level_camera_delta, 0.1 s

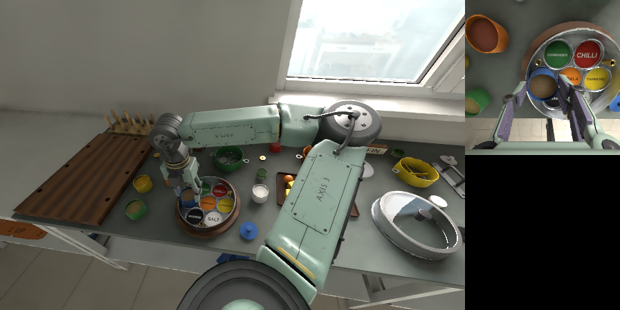R -146 485 317, 0 100 0, 99 0 -13, 55. Base. Camera 552, 0 70 71, 100 0 0

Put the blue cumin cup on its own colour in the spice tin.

R500507500500500500491 B500500500
